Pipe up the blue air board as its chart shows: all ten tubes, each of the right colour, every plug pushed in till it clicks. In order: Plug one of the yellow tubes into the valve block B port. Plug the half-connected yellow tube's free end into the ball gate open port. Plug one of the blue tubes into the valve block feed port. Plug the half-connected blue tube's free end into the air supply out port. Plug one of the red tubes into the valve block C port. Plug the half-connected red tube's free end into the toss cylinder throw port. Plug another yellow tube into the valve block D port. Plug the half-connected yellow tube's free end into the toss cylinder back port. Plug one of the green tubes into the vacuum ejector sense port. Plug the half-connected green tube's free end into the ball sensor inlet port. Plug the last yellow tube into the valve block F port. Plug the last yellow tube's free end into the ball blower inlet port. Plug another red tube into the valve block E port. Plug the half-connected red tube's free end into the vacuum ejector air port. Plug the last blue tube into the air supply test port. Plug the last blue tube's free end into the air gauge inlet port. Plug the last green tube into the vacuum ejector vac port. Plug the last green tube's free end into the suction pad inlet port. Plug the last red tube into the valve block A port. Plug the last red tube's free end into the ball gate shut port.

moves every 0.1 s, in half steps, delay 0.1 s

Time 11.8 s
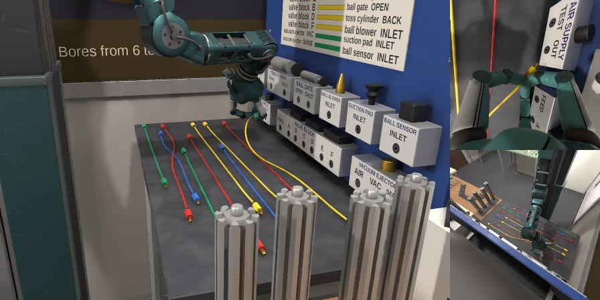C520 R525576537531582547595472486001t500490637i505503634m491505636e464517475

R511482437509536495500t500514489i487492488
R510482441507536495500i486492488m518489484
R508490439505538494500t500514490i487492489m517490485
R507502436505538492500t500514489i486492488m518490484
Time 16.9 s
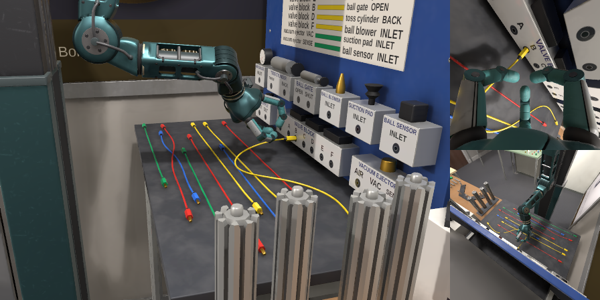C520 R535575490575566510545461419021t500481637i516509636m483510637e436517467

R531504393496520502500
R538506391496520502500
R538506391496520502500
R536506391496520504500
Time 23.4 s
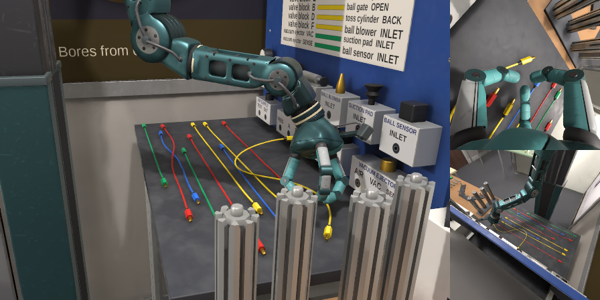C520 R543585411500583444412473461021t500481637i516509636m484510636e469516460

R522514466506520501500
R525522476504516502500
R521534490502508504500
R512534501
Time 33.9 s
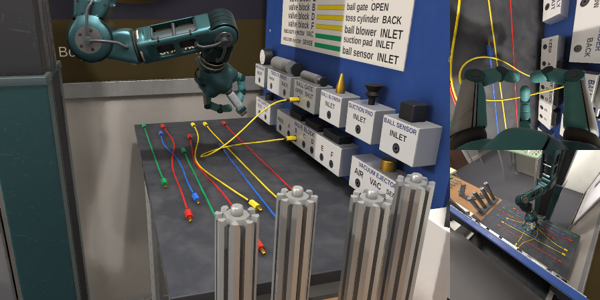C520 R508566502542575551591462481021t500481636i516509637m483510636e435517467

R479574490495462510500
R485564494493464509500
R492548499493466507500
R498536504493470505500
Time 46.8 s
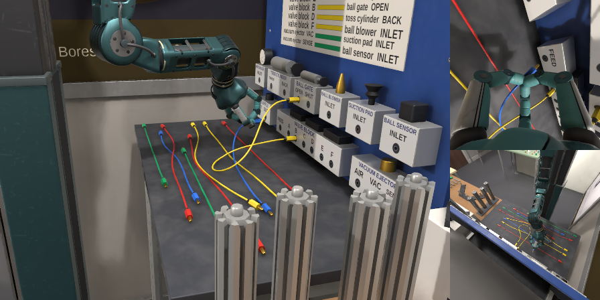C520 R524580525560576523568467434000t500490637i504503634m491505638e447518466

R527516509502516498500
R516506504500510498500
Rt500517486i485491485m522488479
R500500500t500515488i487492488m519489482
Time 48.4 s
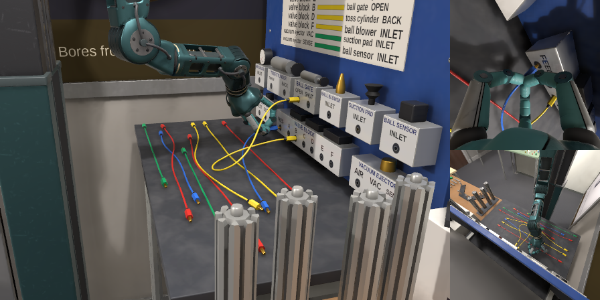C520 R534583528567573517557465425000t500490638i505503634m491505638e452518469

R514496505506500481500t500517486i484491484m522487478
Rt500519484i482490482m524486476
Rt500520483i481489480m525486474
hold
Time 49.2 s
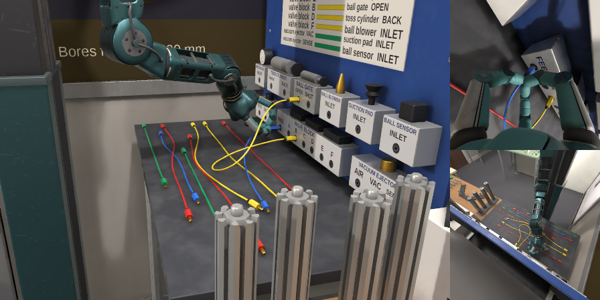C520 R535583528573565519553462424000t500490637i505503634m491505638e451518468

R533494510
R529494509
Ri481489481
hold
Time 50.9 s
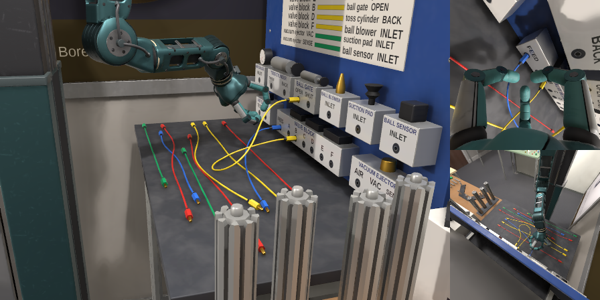C520 R526569521572569509544465418022t500481637i516509636m483510636e441518461

R502424428501538512500
R510432421499540512500
R517446417499540512500
R519460416497540512500
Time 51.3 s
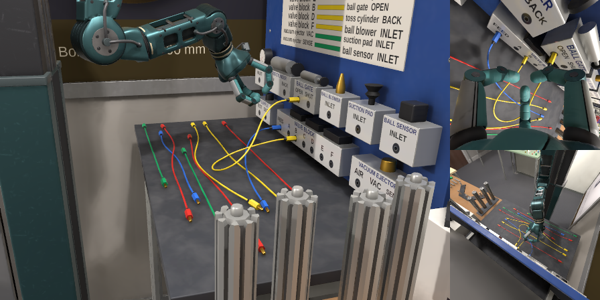C520 R527555505565575491523468408022t500481637i516509636m483510636e438517460

R519474416497540512500
R519484416495540512500
R517494415495538512500
R515502417495538510500
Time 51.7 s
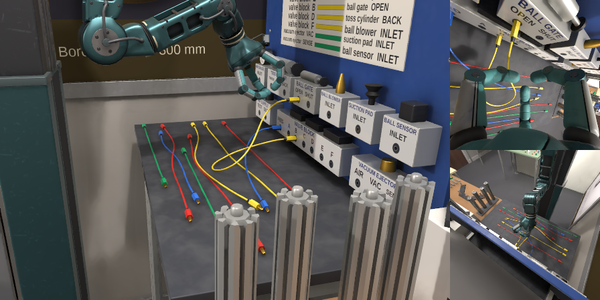C520 R530551487553580472500467405022t500481637i516509636m483510636e440518464

R511510417497538510500
R509516418497538510500
R502522420499540510500
R498528423499540508500
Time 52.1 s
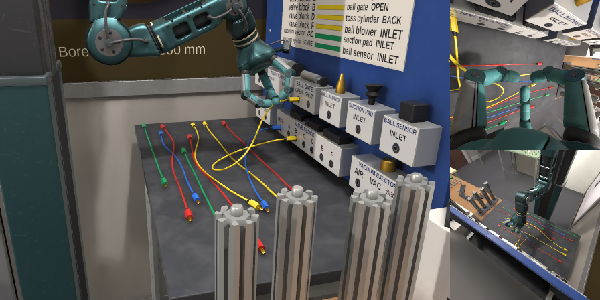C520 R531554469537583459476465409022t500481637i516509636m483510636e443518466

R490532427500540504500
R481538432502538502500
R470546437504538498500
R462550442505538494500
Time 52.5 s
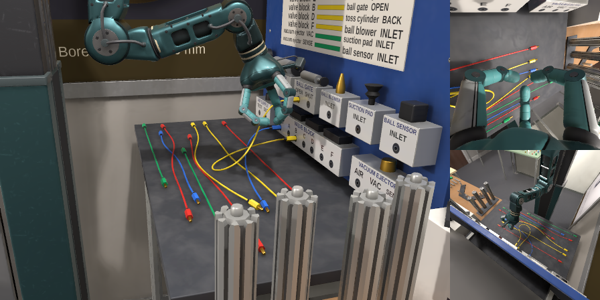C520 R527562454522585452452467419022t500481637i516509636m483510636e441518468

R457554451503534490500
R456556459503530490500
R465552466503522492500
R479544474501512494500
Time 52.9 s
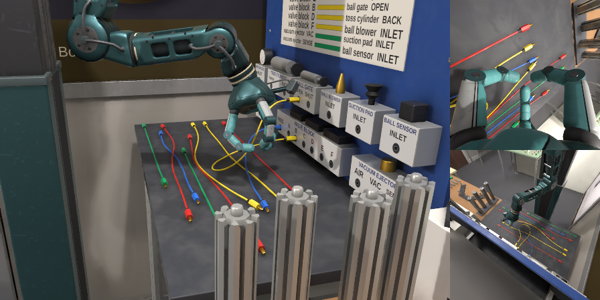C520 R519574444516585450433472431022t500481637i516509636m483510636e432517470

R492526485500506496500
hold
R500500500
hold
R502502496500498500500
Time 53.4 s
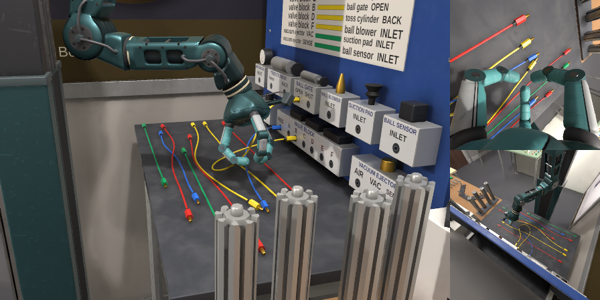C520 R517577443517585450431473432022t500481637i516509636m483510636e431516471

R510512479500496500500
R518524462500492500500
R524536448500488500500
R524542444500486500500
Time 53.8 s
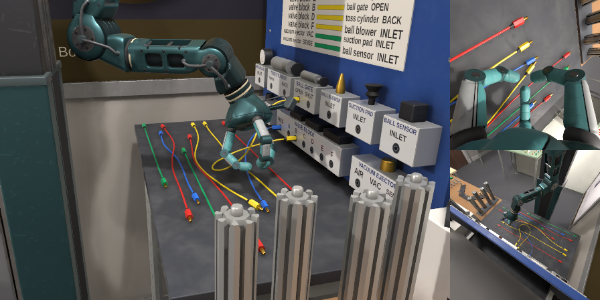C520 R520580437519585451434473430022t500481637i516509636m483510636e436517472

R516550461500490500500
R506552485500494500500
R500544500
R498530502t500503500i498499500m502499500
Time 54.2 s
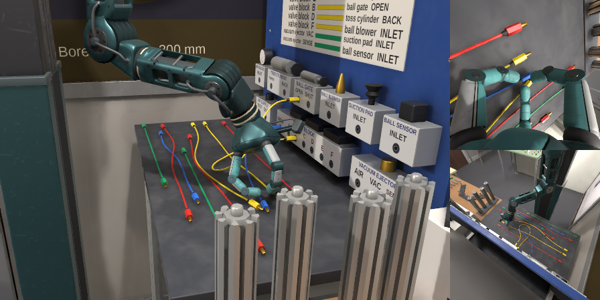C520 R523591430522585452439473426020t500481637i516509636m485509635e442518471

R496522500t500505500i496498500m501499503
R496520498
R498520498t500504500i496498500m498501506
Rt500504500i496498500m498501506
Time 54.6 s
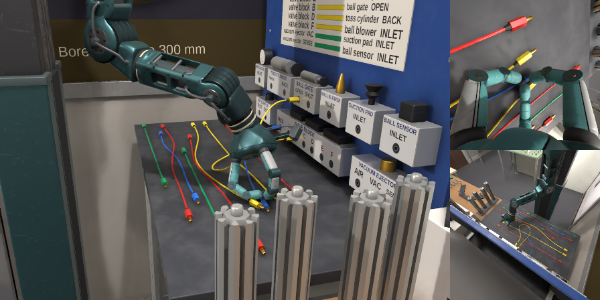C520 R522592431521585452439473426010t500485637i513508636m491505630e442518471

R502518496t500504500i496498500
Rt500505500i496498500m498501506
Rt500504500i500500501m500500504
Rt500499500i501500500
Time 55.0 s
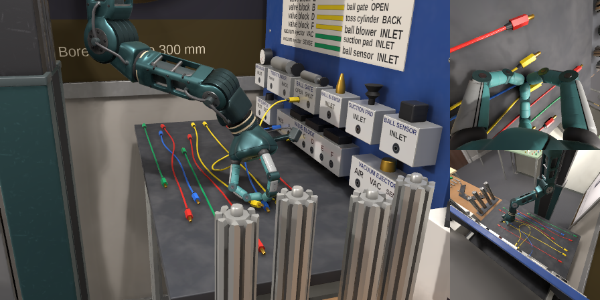C520 R522593431522585452439473425005t500490637i510506636m491505632e442518471

R500506496m500500504
R500498496m500500504
R502484498m501500503
R502470498m502499502
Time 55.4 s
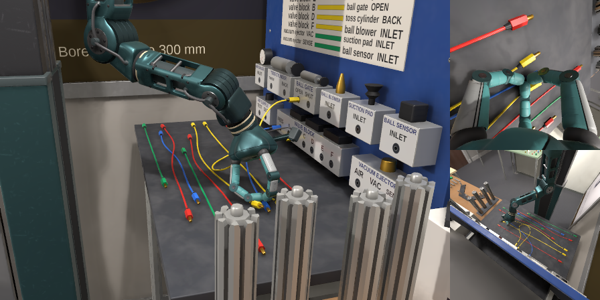C520 R522592431522585452439474425005t500489636i511506636m493504635e441518471

R500454500m503498501
R498448502m504498500
R498464502m504498500
R500486500m501500499
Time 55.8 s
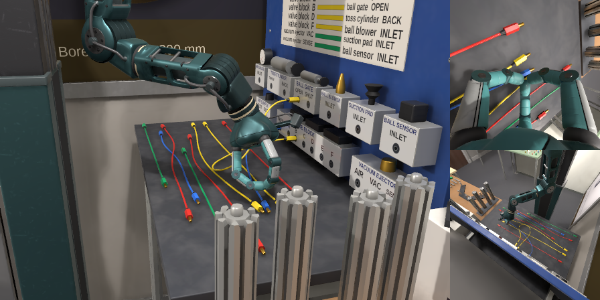C520 R522583431522585452439474425003t500489636i511507636m495503637e439518472

Rt500505497i494496496m506497495
Rt500502500i498499500m500500499
R500500502t500498500i501500500m493504500
R499496508498504502500t500492500i507504501m488507500
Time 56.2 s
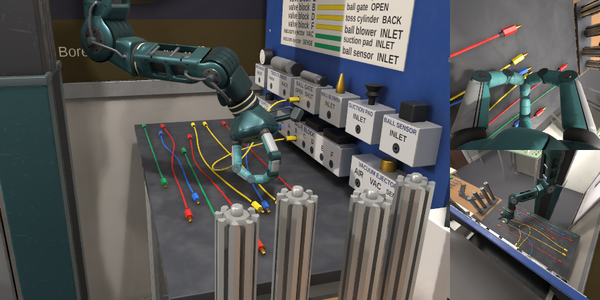C520 R522582431522585452439474426001t500490636i510506636m496502636e439518472

R498494516496506502500t500492500
R487496525496508498500
R475500530494510495500
R476508522492510495500
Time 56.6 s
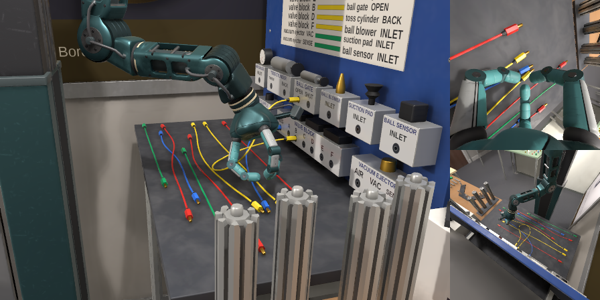C520 R520582434520584449435472429019t500482636i516509636m485509636e435517472

R485512510494510495500
R494510503496506498500
hold
Rm499500500
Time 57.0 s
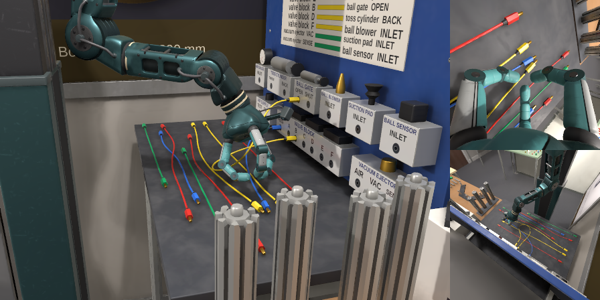C520 R517583436519581444431471434020t500481636i516509636m484509636e432516472

hold
R500500498
R507496487504506500500
R517496476506514501500
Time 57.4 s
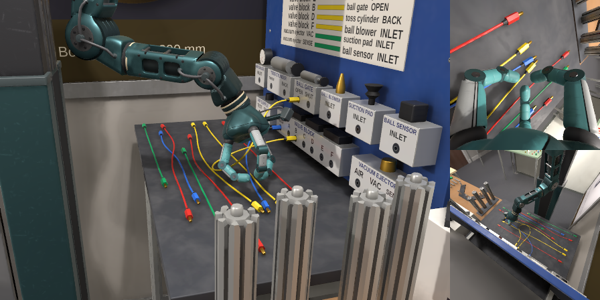C520 R518583436518581445431471434021t500481637i516509636m484509636e433517472

R521510470508520501500
R519528472508520503500
R512540483506516503500
R505542494504510500500
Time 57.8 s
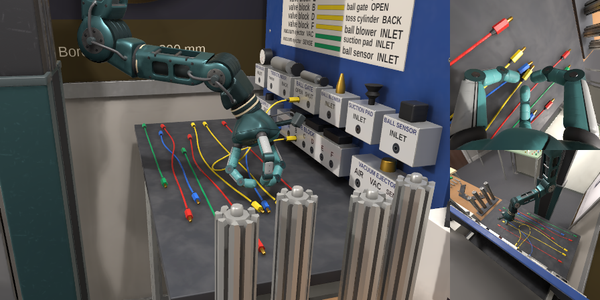C520 R521587430510584447423473443021t500481637i516509636m484509636e441518470

R500536502502504500500
R498524502t500503500i498499500m502499500
R498516502t500505500i496498500m504498500
hold
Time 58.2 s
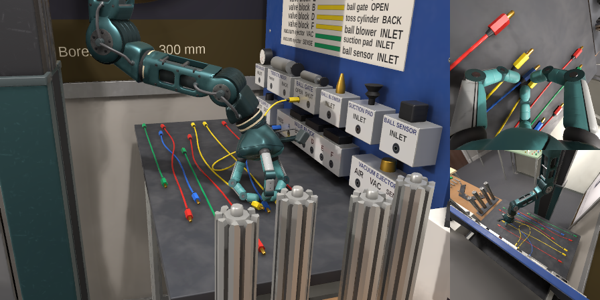C520 R521593430508585448421474445018t500483636i516509636m485509635e443518470

R500510500t500504500i496498500m503498501
R500512498t500503501i496498500
Rt500503501i496498500m503499502
Rt500503501i500500501m502499502
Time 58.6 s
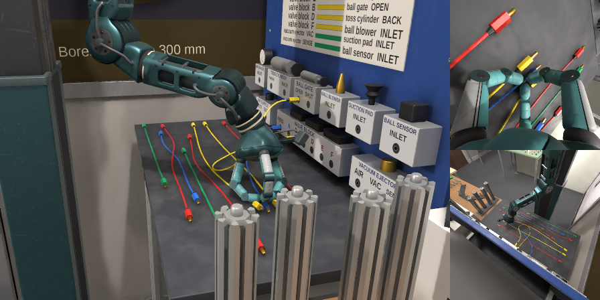C520 R521593430508585448421474444009t500488636i512507636m489506635e443518470

R500512500t500498500m503498501
R500510500t500502499i496498498m502499499
R500504500t500503498i494497497m503498498
R500496498t500504498m504498497
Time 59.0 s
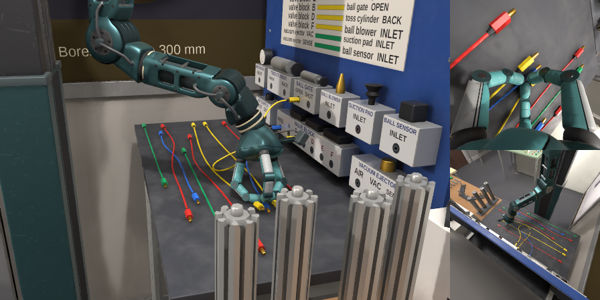C520 R521593430508585448421474445007t500489636i512507636m490506636e443518470

R500484498t500504497i495497497
R498470500t500505497i496497497m505497496
R498454500t500505497i496498498m506497496
R498446500t500505497i496498498m506496496
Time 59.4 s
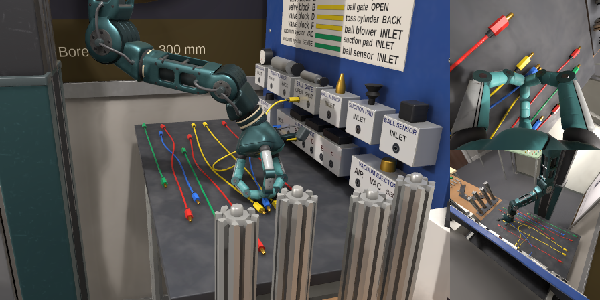C520 R521589430508585448421474444002t500490635i506504633m490505635e441518470

R500462500t500506497m507496495
Rt500506496i495497497m508495494
Rt500507495i494497496m509495493
Rt500508495m510494493
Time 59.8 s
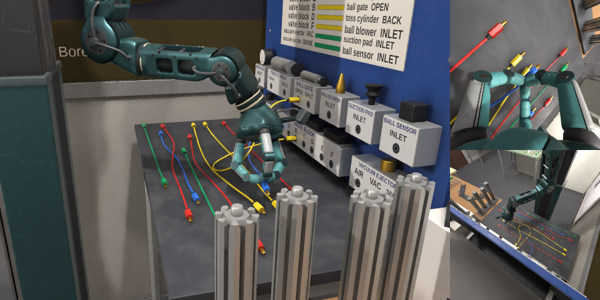C520 R521582430508585448421474444001t500491636i506504634m491505636e440518471

Ri493496495m510494492
Rt500509494i492496494m511494491
R500494504t500510493i491495493m512493490
R505472515498494500500
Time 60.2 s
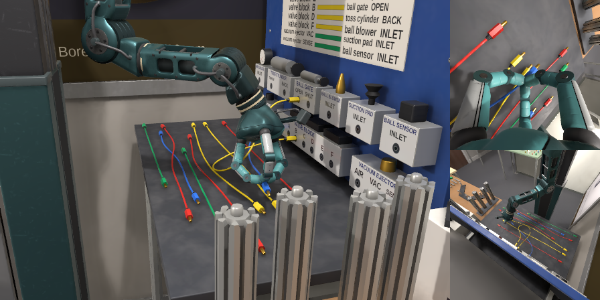C520 R521582430508585448421474445001t500491636i506503634m491505636e440518471

R509452533496486500500i490494492m513492489
R512442558496476502500t500511492
R514440578496468502500t500512492i489494491m514492488
R515442590496464500500t500512491i488493490m515491487
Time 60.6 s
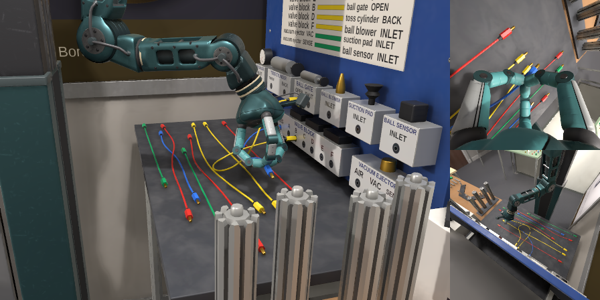C520 R523572439515584447429472436001t500491636i506503634m491505636e437517469

R514446594494462499500t500513490m516491486
R512450598496462498500i487493489
R510454600496462498500t500514490i486492488m517490485
R505458603498462498500t500515489i486492487m518490484
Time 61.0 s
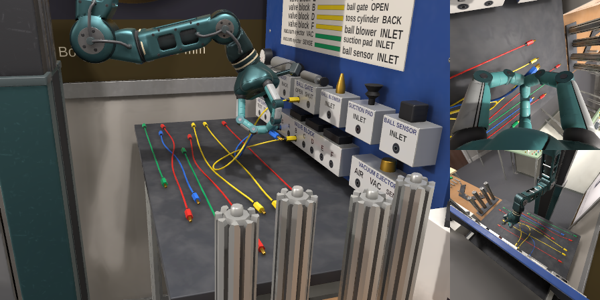C520 R526561459530581450448470420001t500491636i506503634m491505637e435517465

R501462605498460498500i485492487m518489483
R497468604498460498500t500516488i484491486m519489482
R493474606500460496500
R491482606500462496500t500517487i483490484m520488480
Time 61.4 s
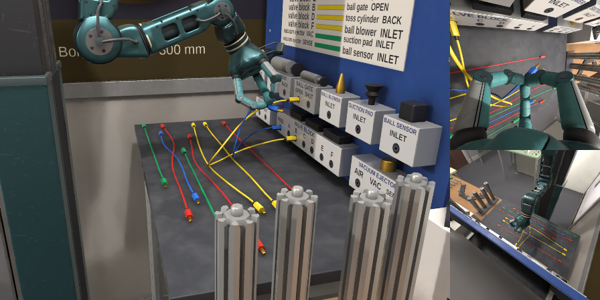C520 R527553481545579459472468409001t500491637i506503635m491505637e438517462

R489490605500462496500
R485502605500460496500t500518485i482490482m522488478
R483512605502460496500
R479526604500460498500t500519484i481489480m523487476
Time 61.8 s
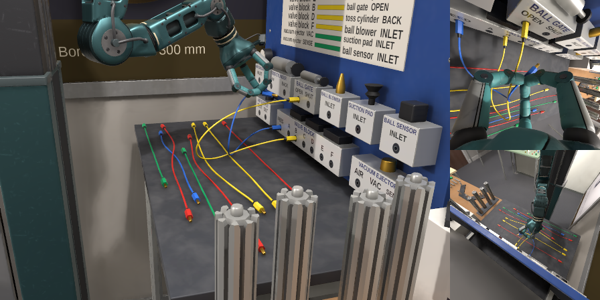C520 R524552504557577473497469405000t500491637i506503635m491505637e443518461

R479536602500462496500
R479546600500462496500
R480556594500462496500
R480562590500462496500
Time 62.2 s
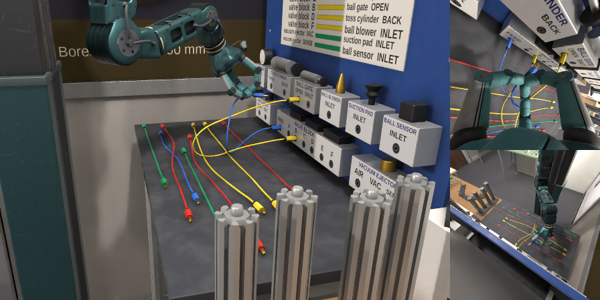C520 R520560525565575489522467408000t500491637i506503635m491505637e447518464

R481568588501464494500
R487570587501464494500
R491572582500464496500
R501564568502466496500
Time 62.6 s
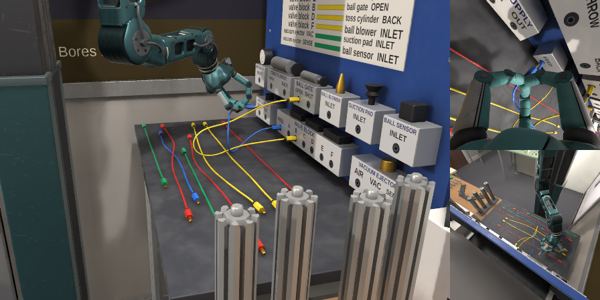C520 R517574544569572505543465417000t500491637i506503635m491505637e452518471

R508552555502468496500
R518534538502474496500
R520518522502482498500t500520484i480488480
R513506509t500519484
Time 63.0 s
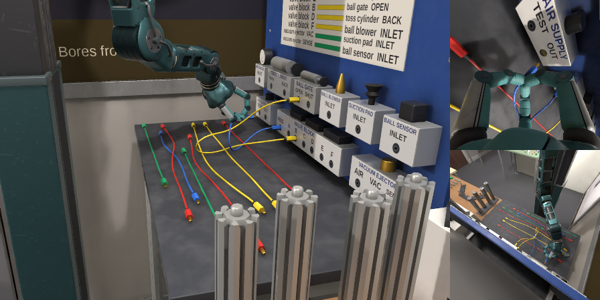C520 R519583555569570520558464427000t500491637i506503635m492505637e456518477

R504502502500496500500t500516487i484491485m519489481
Rt500515488i485491486m518490483
hold
hold
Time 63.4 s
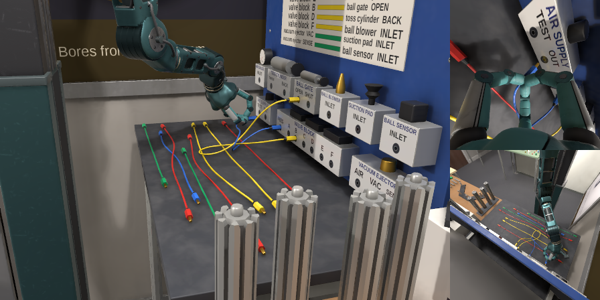C520 R520584556568570522560464429000t500491637i506503635m492505638e457518478

hold
R514494505500506502500
R525490511500512504500
R525494509500510502500
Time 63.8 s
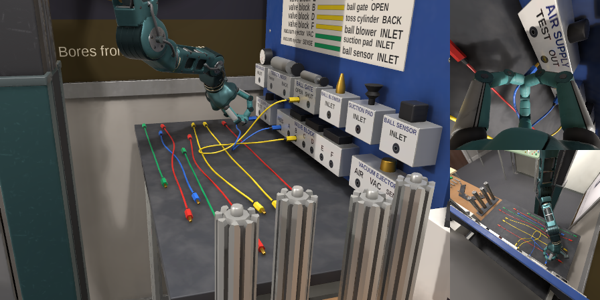C520 R522583556568571520558465427000t500491637i506503635m492505638e458517480

R518506500
R513510495
R508508497
R506500501501500494500i485491487
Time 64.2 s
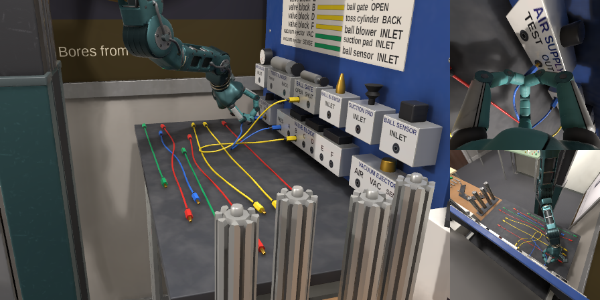C520 R525584557568571518556465425000t500491637i506503635m492505638e460517482

R506492505503500490500t500517486i483490484m519489480
R511492507503500488500t500518485i481489482m521488478
R515494508503500488500t500520483i480488479m523487475
R515496508
